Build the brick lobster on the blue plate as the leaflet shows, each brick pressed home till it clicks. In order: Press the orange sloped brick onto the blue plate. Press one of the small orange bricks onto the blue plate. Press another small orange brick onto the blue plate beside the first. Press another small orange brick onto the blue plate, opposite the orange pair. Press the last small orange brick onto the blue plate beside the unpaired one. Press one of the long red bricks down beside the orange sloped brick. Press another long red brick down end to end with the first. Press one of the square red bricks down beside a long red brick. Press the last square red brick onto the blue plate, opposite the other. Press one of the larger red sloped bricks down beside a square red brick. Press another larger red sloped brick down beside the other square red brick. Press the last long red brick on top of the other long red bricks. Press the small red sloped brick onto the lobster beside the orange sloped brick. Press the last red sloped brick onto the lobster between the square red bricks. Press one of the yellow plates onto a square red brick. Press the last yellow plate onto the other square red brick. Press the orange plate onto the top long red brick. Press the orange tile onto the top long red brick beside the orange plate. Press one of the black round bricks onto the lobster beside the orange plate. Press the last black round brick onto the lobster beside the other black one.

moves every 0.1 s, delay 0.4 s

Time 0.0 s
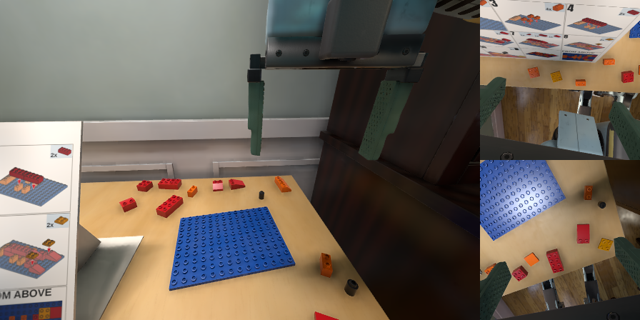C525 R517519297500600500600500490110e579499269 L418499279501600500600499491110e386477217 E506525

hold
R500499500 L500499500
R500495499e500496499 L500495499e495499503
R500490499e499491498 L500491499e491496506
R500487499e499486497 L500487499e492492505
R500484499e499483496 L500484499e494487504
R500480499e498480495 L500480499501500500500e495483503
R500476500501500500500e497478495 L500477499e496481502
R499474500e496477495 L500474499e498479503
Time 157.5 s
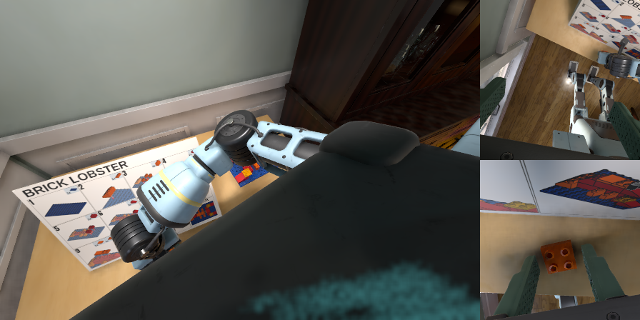C553 R443654272501600500576499564046e498571318 L389498243500600501581499558110e401478176 E465554

R500498500
R503491501
R509483505
R527484514
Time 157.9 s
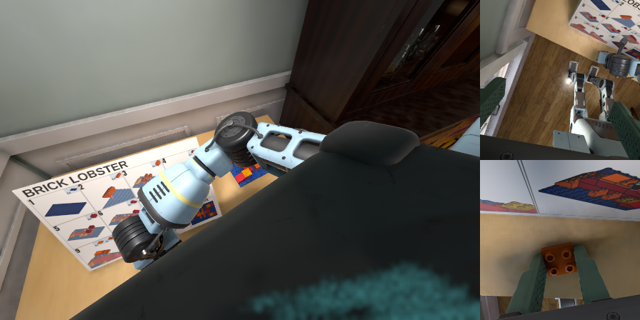C553 R443654272501600500576499564031e498571318 L389498243500600501581499558110e401478176 E465554

R544490522
R554494527
R555494528499502500500
R555495527498512500500
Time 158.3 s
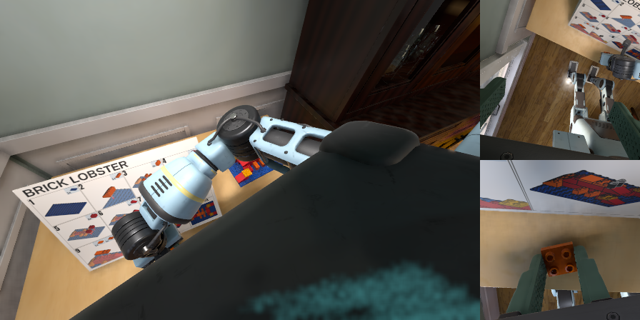C553 R446649274501600500576499564030e500569320 L389498243500600501581499558110e401478176 E465554

R554495527498523500500
R553495528497529501500e567494521
R551495530496533502500e572493515
R544494535496534502500
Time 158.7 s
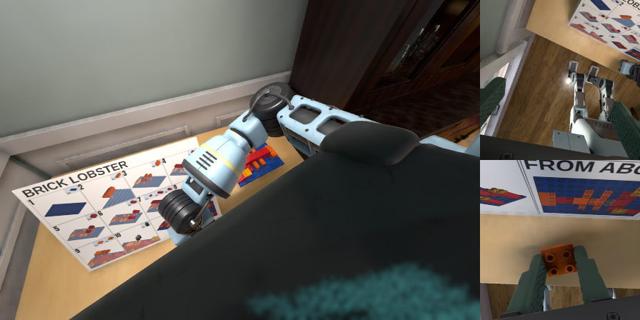C553 R469646285500600499579500562030e517564335 L389498243500600501581499558110e401478175 E465554

R537494542497534502500
R530494550497534502500
R523494554497534503500
R517494556498533504500
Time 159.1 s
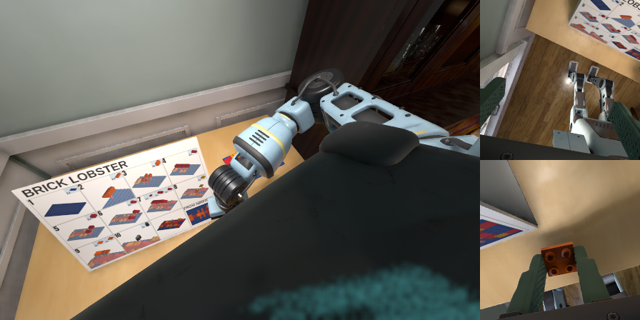C553 R492643298497600494598504521030e547561344 L389498243500600501581499558110e401478175 E465554

R514494559499534504500e535488490
R513494559500534504500
R513494559500533504500
R514495558500531504500
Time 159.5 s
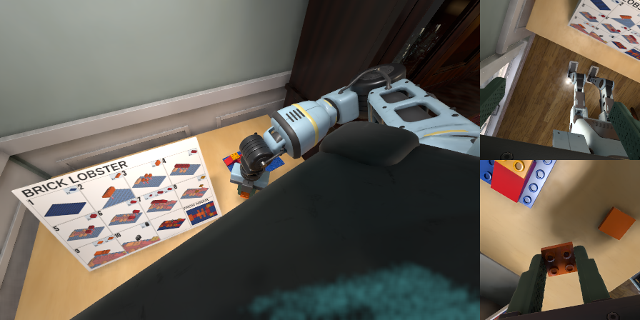C553 R504640322488599494593509464030e580556341 L389497243500600501581499558110e401478175 E465554

R513495555501527504500
R510500540501516502500
R506506524501506500500
R502505510
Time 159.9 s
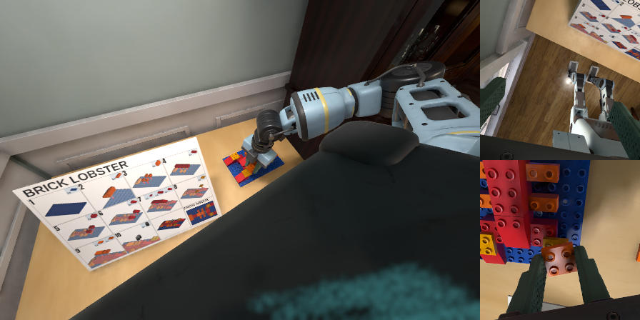C553 R509639345482598500567513427030e588553338 L389498243500600501581499558110e401478176 E465554

R500502502500500500500
R500500500
hold
R500501500
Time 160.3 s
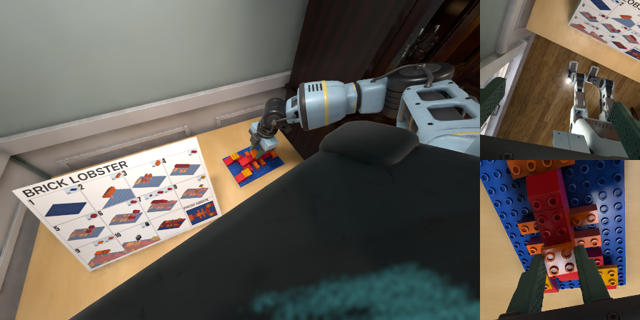C553 R513640361480598505551515415030e591553337 L389498243500600501581499558110e401478175 E465554

R500505500
R500508499500500501500
R498506498
R497502498
R496500500
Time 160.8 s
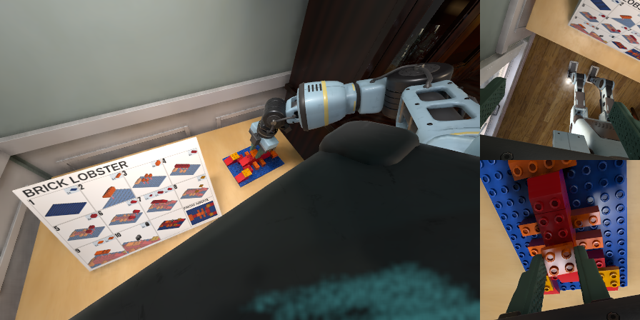C553 R513640361480598505550515415030e591554337 L389498243500600501581499558110e401478176 E465554

R496500502500499499500
R497502503498499494500e486498507
R498504502497500489500
R499510501497500486500
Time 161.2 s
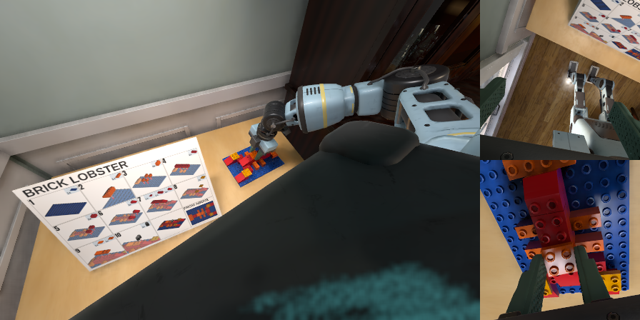C553 R512642360479598505550515415030e590555337 L389498243500600501581499558110e401478176 E465554

R500514500497500486500
R500514499498500492500
R500512499499500498500
R501507499
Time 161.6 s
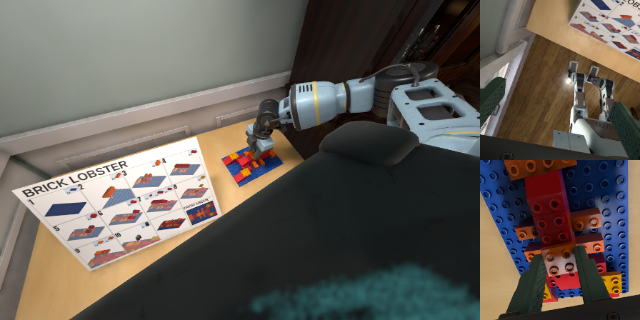C553 R511642361488599503552509415030e585554340 L389498243500600501581499558110e401478176 E465554

R501503499
R501502499
hold
hold
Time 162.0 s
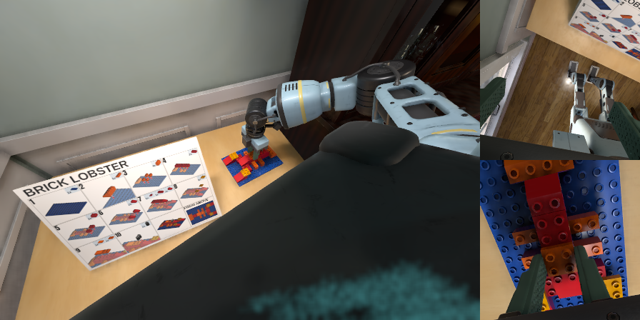C553 R511643362501600500552500415031e577555343 L389498243500600501581499558110e401478176 E465554

hold
R500501499499500500512
hold
R500501500500500500500
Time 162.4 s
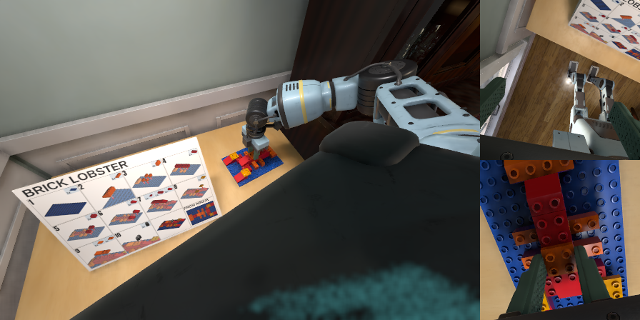C553 R511643361501600500552500415030e578554342 L389498243500600501581499558110e401478176 E465554

hold
R500499500
R500491499
R501483496500500500511
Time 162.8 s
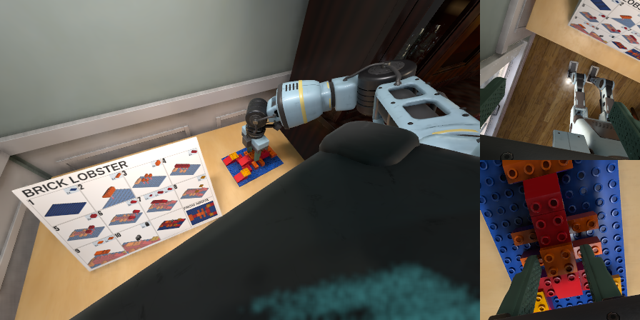C553 R511643361501600499552499415042e578555342 L389498243500600501581499558110e401478175 E465554

R504481483500499500500
R506485467500498500500
R509498453500498500500e514497495
R510510447500498500500
